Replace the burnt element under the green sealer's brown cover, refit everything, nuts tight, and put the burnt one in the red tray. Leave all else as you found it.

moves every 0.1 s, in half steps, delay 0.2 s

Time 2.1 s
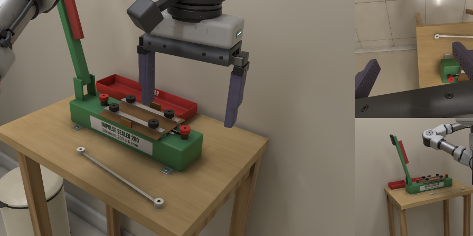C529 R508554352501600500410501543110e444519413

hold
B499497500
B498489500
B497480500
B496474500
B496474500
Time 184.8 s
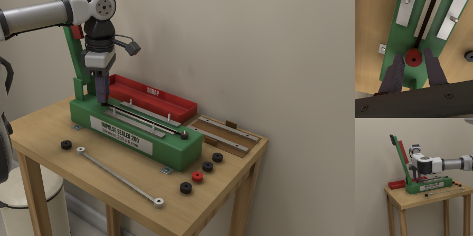C529 R460599450501600500486501401031e390550392

R502500499500602500500
R500500500500602500500
R500500500500602500500e501506502
R500500500500602500500
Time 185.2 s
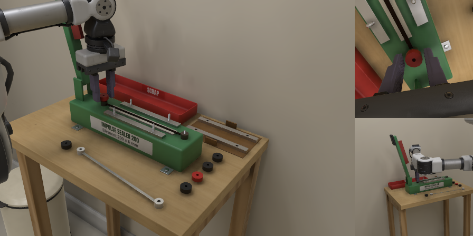C529 R460599450501600500428501431031e390550392

R500500500500602500500
R500500500500602500500
R500500500500600500500
R500500500500600500500
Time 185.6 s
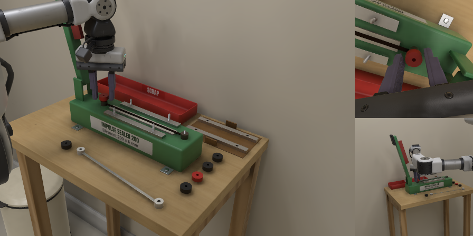C529 R460599450501600500401501511031e390551392

R500500500499594498500
R500500500499560498500
hold
hold
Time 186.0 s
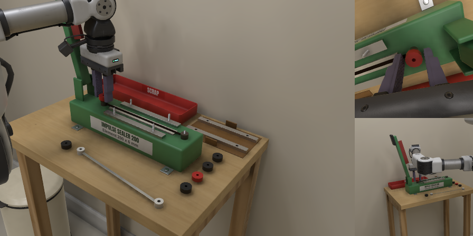C529 R460599450501600500427501568031e390550392

R500500500501500502469
hold
Re499510498
hold
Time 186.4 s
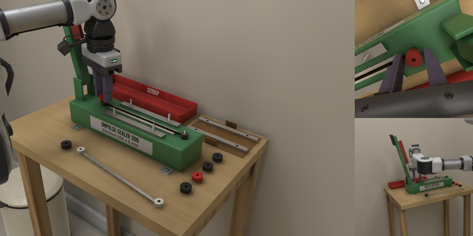C529 R460599450501600500434500575031e390550392

hold
hold
R500500500500492500500
R500500500500458500500
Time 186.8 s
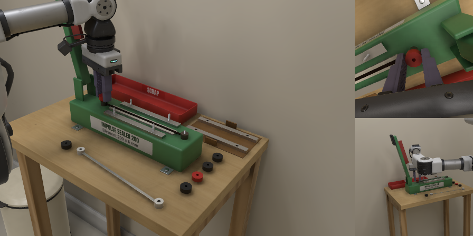C529 R460599450501600500434500575023e390551392

R500500500500420500500
R500500500500402500500
R500500500500398500500
R500500500500398500500
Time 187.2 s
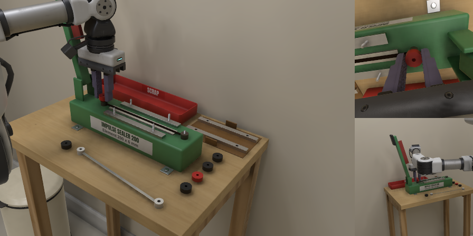C529 R460599450501600500414501551023e390550392

R500500500500398500500
R500500500500398500500
R500500500500398500500
R500500500500398500500
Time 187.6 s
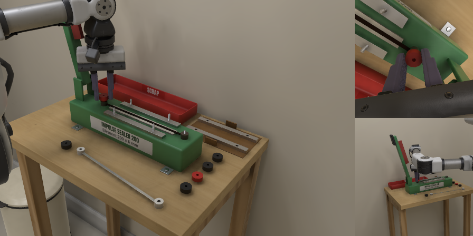C529 R460599450501600500405501468023e390550392

R500500500500398500500
R500500500500398500500
R500500500500398500500e502522503
R500500500500398500500
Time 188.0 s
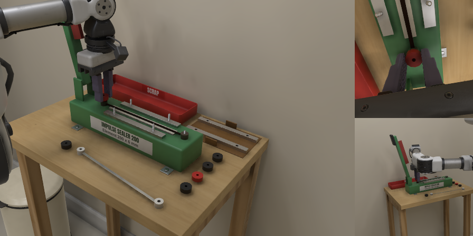C529 R460599450501600501455501411023e389548392

R500500500500398500500
R500500500500398500500
R500500500498398501500
R500500500498398501500e502504503
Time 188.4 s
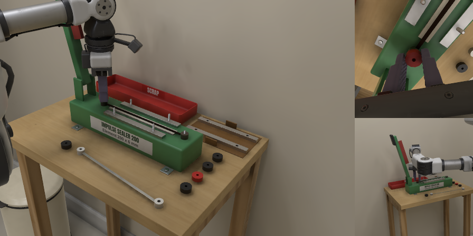C529 R460599450501600501529501404023e390551392

R500500500500398500500
R500500500500398500500
R500500500500398500500
R500500500500398500500
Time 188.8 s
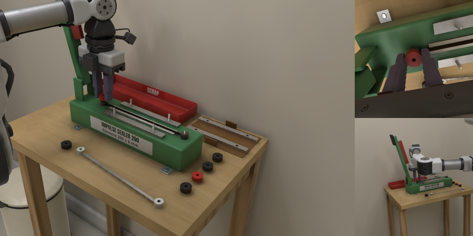C529 R460599450501600500588500452023e390551392

R500500500500406500500
R500500500500442500500e501504502
R500500500500480500500
R500500500500496500500
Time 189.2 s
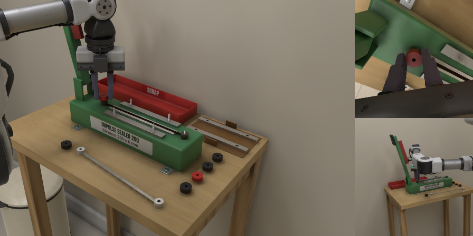C529 R460599450501600500598499520023e390550392

hold
hold
R500500500500500500510
R500500500500500500508
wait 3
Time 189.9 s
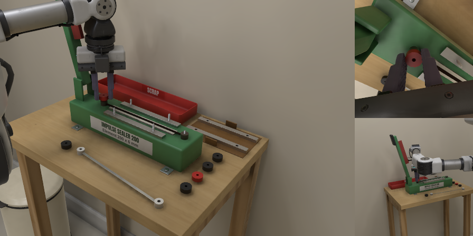C529 R460599450501600500597499524023e390551392

hold
R500500500500508500500
R500500500500544500500
R500500500500582500500
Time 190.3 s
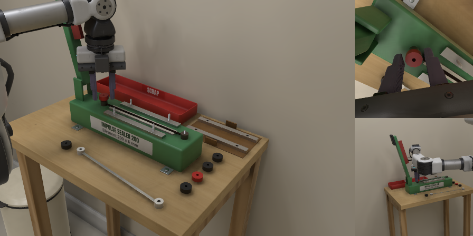C529 R460599450501600500597499524031e390551392

R500500500500598500500
R500500500500600500500
R500500500500602500500
R500500500500602500500
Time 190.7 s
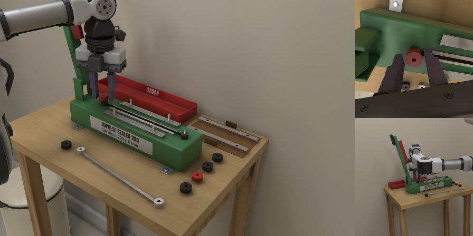C529 R460599450501600500596500474031e390550392

R500500500500602500500
R500500500499602498500e497508500
R500500500499602498500
R500500500500602500500
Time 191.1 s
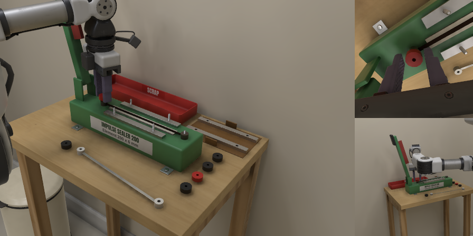C529 R460599450500600501551500414031e390550392

R500500500502602499500
R500500500500602500500
R500500500500602500500
R502500499500602500500
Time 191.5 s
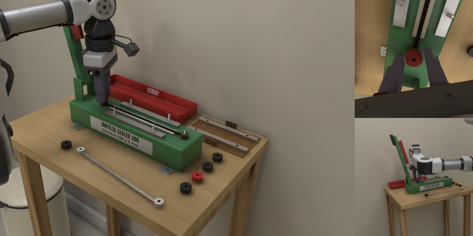C529 R460599450501600501486501401031e390551392

R500500500500602500500
R500500500500602500500
R500500500500602500500
R500500500500602500500
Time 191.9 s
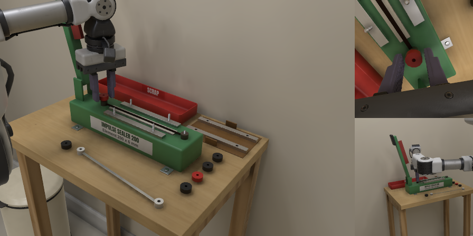C529 R460599450501600501415501447031e390550392

R500500500500602500500
R500500500500596500500
R500500500500560500500
hold
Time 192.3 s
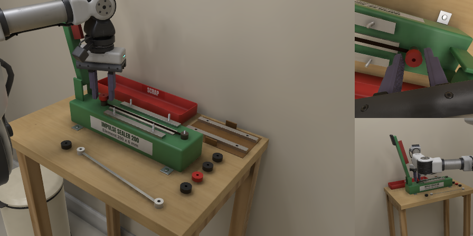C529 R460599450501600500402501521031e390550392

hold
R500500500500500500469
hold
hold
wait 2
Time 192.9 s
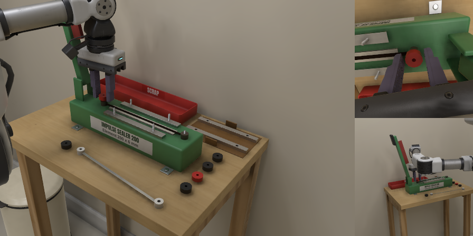C529 R460599450501600500411501546031e390550392

hold
R500500500500492500500
R500500500500456500500
R500500500500420500500
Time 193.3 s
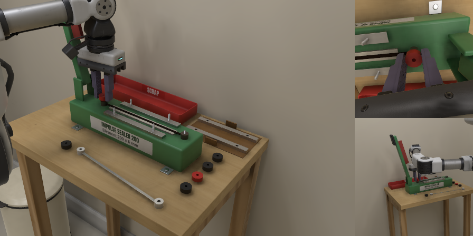C529 R460599450501600500411501546024e390550392

R500500500500402500500
R500500500500398500500
R500500500500398500500
R500500500500398500500
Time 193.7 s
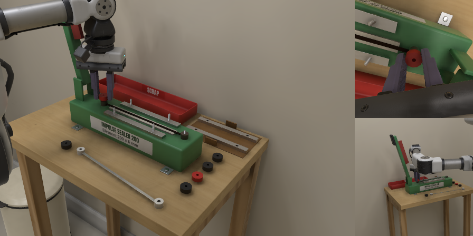C529 R460599450501600500400501497024e390549392

R500500500500398500500
R500500500500398500500
R500500500500398500500
R500500500500398500500
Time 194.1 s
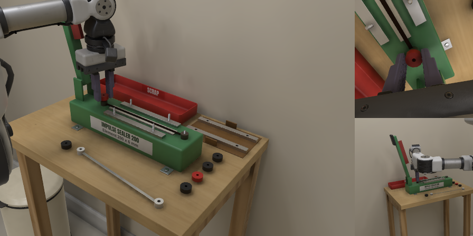C529 R460599450501600501430501428024e389548392

R500500500500398500500
R500500500500398500500
R500500500500398500500e504534505
R500500500500398500500
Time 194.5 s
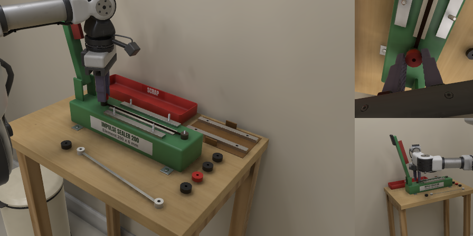C529 R460599450501600501500501400024e389547392

R500500500500398500500
R500500500500398500500
R500500500500398500500e501502502
R500500500500398500500
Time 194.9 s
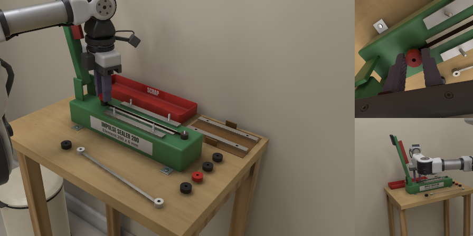C529 R460599450501600501570500428024e390551392

R500500500500398500500
R500500500500404500500
R500500500500440500500
R500500500500478500500
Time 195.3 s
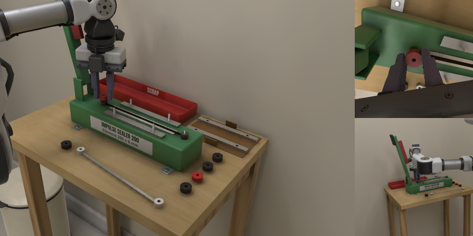C529 R460599450501600501599500488024e390550392

hold
hold
R500500500500500500510
R500500500500500500507
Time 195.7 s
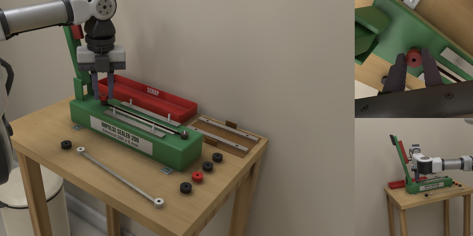C529 R460599450501600501597499524024e390550392

hold
hold
R500500500500508500500
R500500500500544500500
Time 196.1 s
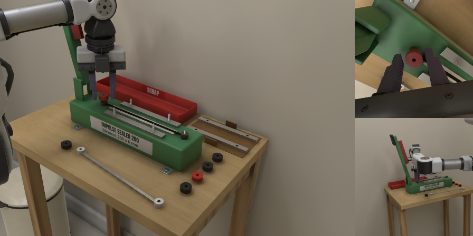C529 R460599450500600501597499524034e390550392

R500500500500582500500e501506502
R500500500500598500500
R502500499500602500500
R500500500500602500500
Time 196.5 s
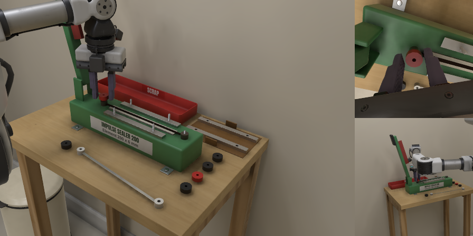C529 R460599450501600501599500483031e390551392

R500500500500602500500
R500500500500602500500
R500500500500602500500
R500500500500602500500
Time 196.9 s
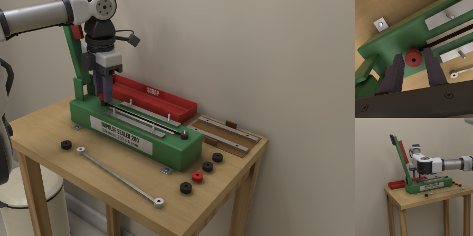C529 R460599450501600501559500419031e390550392

R500500500500602500500e501506502
R500500500500602500500
R500500500500602500500
R500500500500602500500
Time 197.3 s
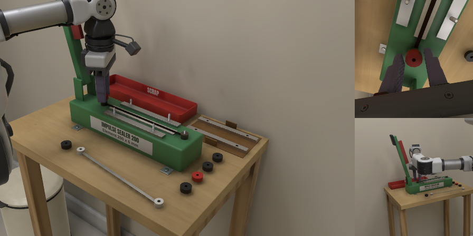C529 R460599450501600501486501401031e390551392

R500500500500602500500
R500500500500602500500
R500500500500602500500
R500500500500602500500e501506502
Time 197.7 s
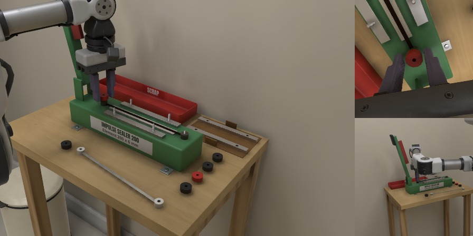C529 R460599450501600501427502432031e390551392

R500500500500602500500
R500502500500602500500
R500500500500594500500
R500500500500558500500
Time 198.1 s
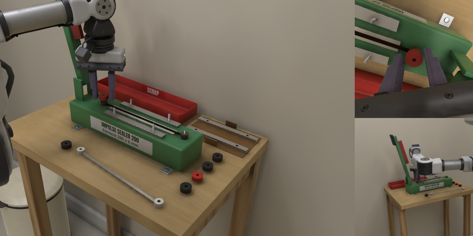C529 R460599450501600501401501511031e390551392

R500500500500522500500
hold
R500500500500500500469
hold
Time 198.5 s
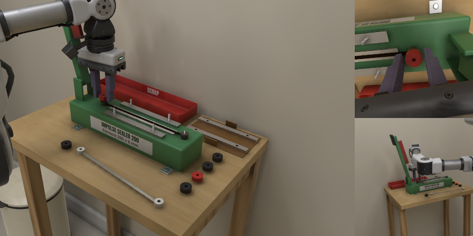C529 R460599450501600500411501546031e390551392

hold
hold
R500500500500492500500
R500500500500458500500
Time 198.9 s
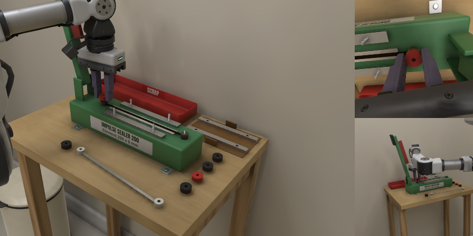C529 R460599450501600500411501546024e390551392

R500500500500420500500
R500500500500402500500
R500500500498400501500
R500498500498400501500e501506502
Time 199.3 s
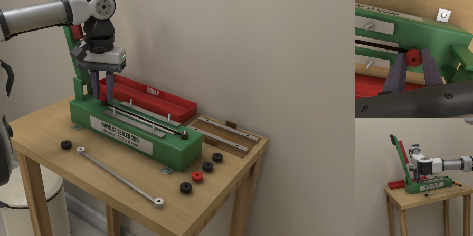C529 R460599450501600501401501517024e390551392

R500498500500400500500
R500498500500400500500
R500496500500400500500
R500496500500400500500
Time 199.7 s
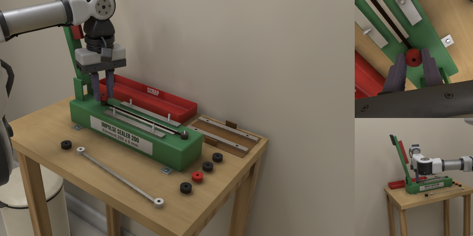C529 R460599450501600501423502437024e390551392

R500494500498400501500e502500503
R500494500498400501500
R500492500500408500500
R500492500500442500500
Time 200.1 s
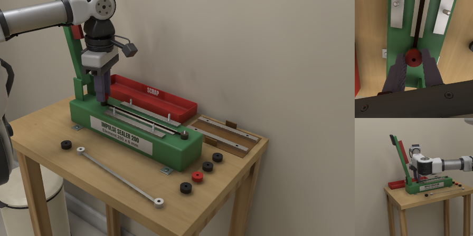C529 R460599450501600500487501401024e390551392

hold
hold
R500502500500500500500
hold
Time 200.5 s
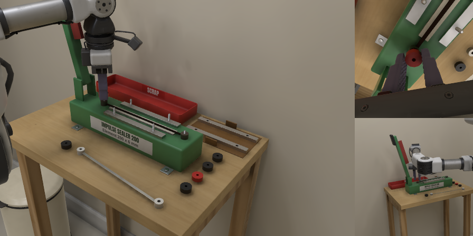C529 R460598450501600501522500402024e390550392

R502500499
R503492498500502500500
R505480494500506500500
R507468480500514500500
R508462461500524500500
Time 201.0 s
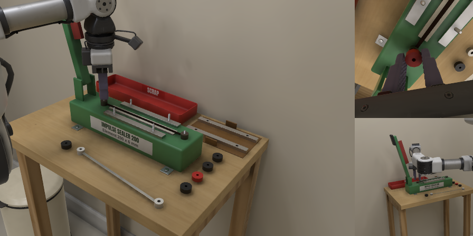C529 R460597450501600501521500402024e390550392

R504470436500528500500e476474478
R498486411500526500500e462468463
R489496400500526500500e456480455
R477498407497528500500
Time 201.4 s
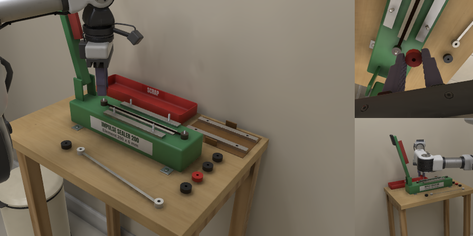C529 R462590439501600501504501400024e387546390

R448500442497528500500
R419502479499526498500
R403506508499526498500
R407514523498528501500
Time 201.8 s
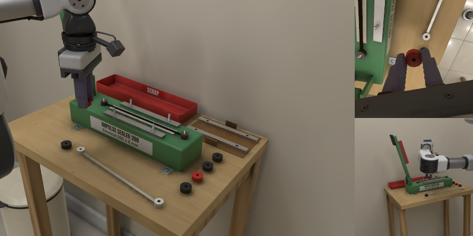C529 R453590423501600501483501401024e376544379

R429544522500528503500
R454572515501526502500
R476584508500526500500
R494584502500526500500
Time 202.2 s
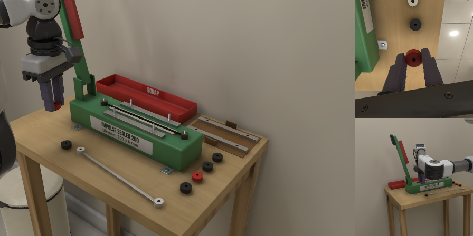C529 R437594427501600500465501406024e368548367

R500572500500526500500
R502556499502522499500
R500540500502512499500
R500526500e502518499
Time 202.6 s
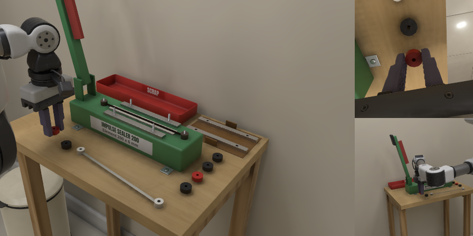C529 R434612428501600500447501415024e367557365

R500512500e503514500
hold
hold
hold
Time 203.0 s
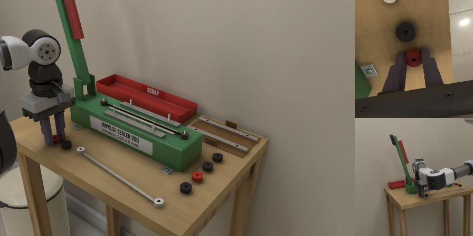C529 R434618428501600501443501418024e367561365

R500500500500500500512
hold
hold
hold
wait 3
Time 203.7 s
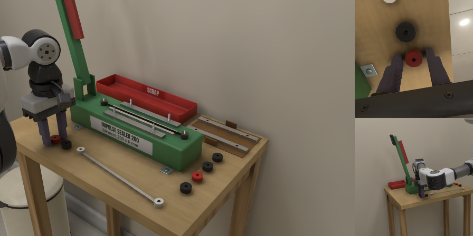C529 R433618428502600501443501418035e367561364

hold
R500484500
R500462500
R500436500
R502416499
R509404498
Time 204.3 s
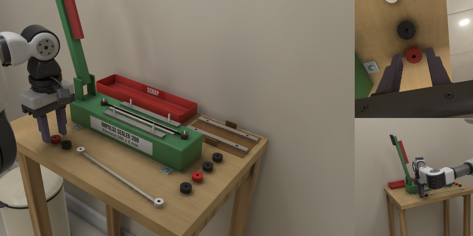C529 R434616428502600501443502418036e367559365

R521404494
R551430484
R582462475
R599486475
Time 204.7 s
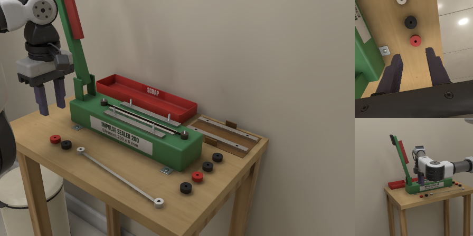C529 R436594427502600501443502418036e367548367

R601498481e548492564
R602502498500500500500e559494571
R601500517e570496575
R594500531
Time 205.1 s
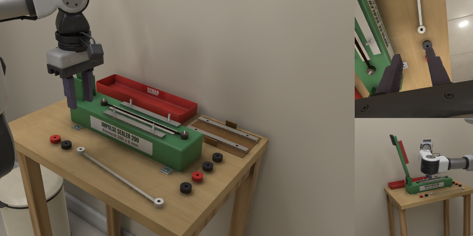C529 R453589422501600501443501418036e376544378

R583502537500500500500
R568502536
R555500529
R537500519
